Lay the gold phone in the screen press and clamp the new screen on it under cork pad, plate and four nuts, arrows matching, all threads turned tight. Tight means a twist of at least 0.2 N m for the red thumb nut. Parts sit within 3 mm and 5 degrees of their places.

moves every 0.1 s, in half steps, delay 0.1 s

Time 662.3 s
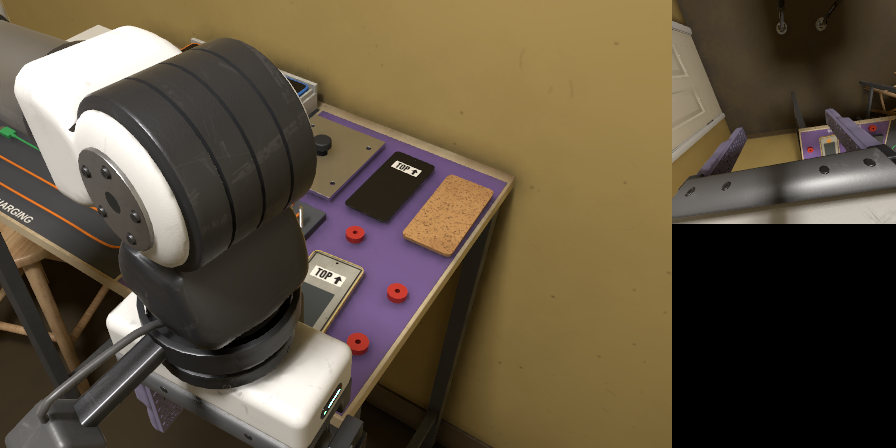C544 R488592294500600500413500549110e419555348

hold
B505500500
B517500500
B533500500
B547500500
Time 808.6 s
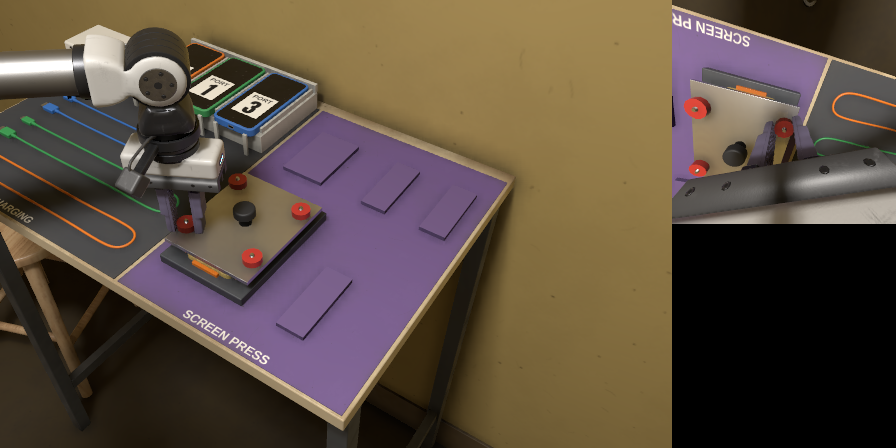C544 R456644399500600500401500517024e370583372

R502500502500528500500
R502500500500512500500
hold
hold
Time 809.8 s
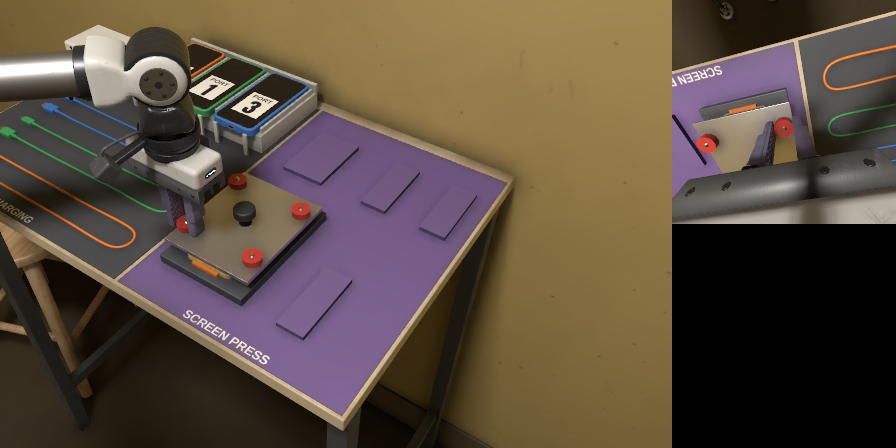C544 R456644399500600500417499555024e370585372

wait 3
R502500500500500500512
hold
hold
R500500500
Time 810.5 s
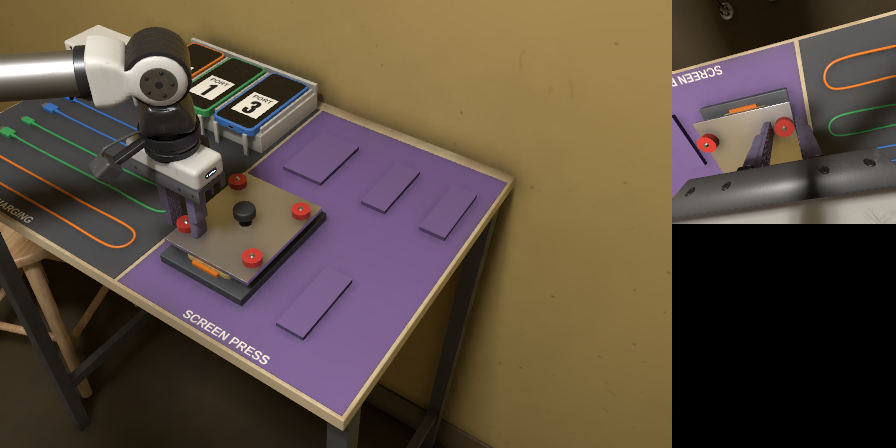C544 R456644399500600500417500555036e370585372

R498498500500498500500
R500484500500492500500
R504464499500480500500
R521460504500452498500
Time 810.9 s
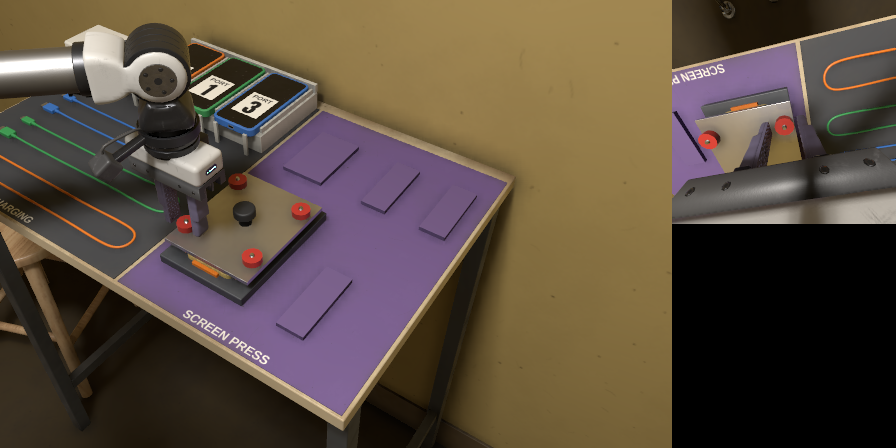C544 R456642399500600500415500552036e370584372

R541470508500424498500
R557486510500402500500
R564494513500392500500
R566498512500386500500
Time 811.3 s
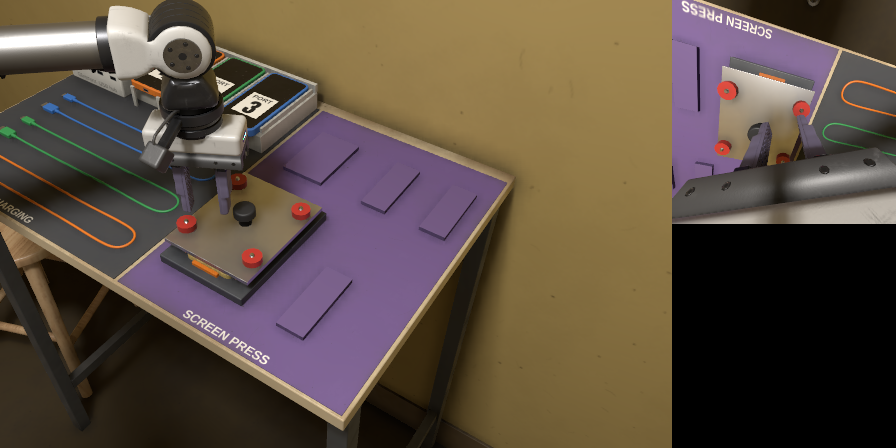C544 R465636400500600500400500498036e377579376

R564500513500384500500
R564500513502384500500
R564500513502384498500
R564500513502384498500
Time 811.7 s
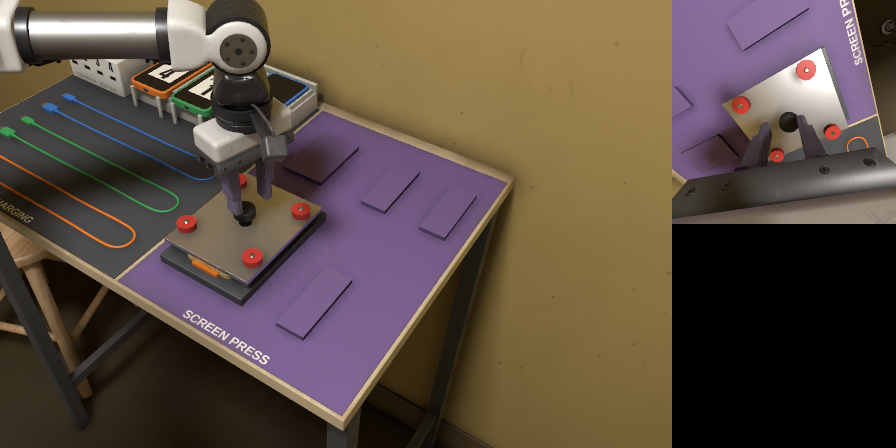C544 R478636403499600500433499426036e390575382

R564502513502386498500
R557512510502392500500
R547524508502402500500
R528532504500424498500
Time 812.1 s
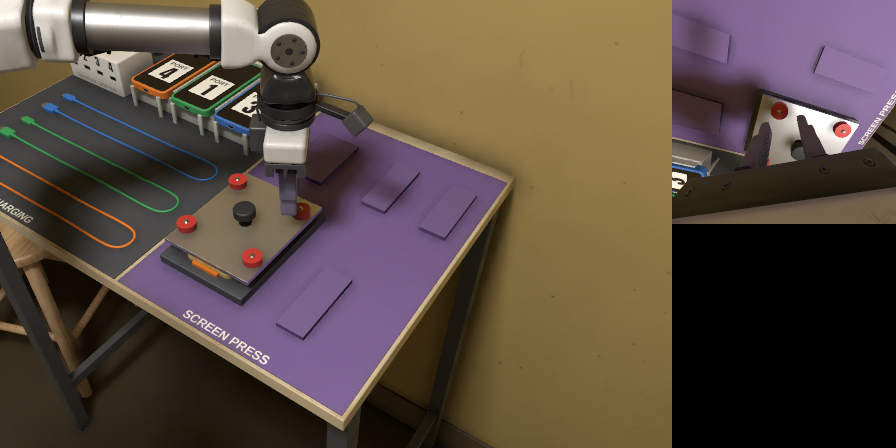C544 R491638405500600500505500400036e402572385

R511532502500446498474
R500522502500470500500
R498512500
hold
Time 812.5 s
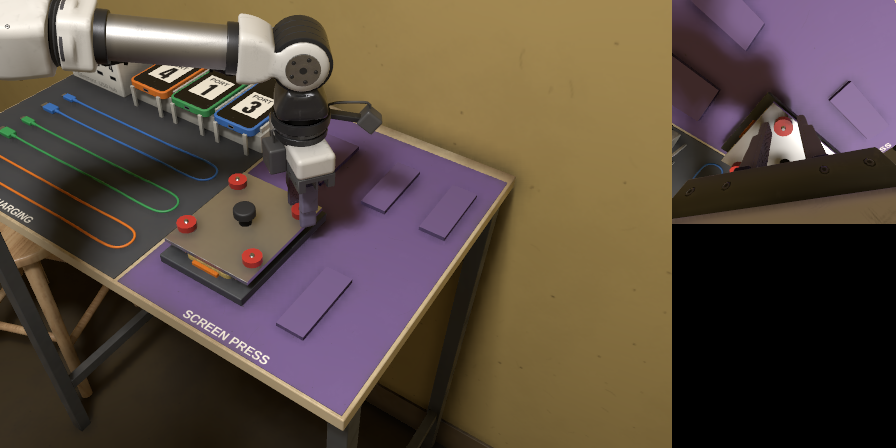C544 R493643406500600500538500407036e406573386

hold
hold
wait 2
R500500498500546500500
R500500498500592500500
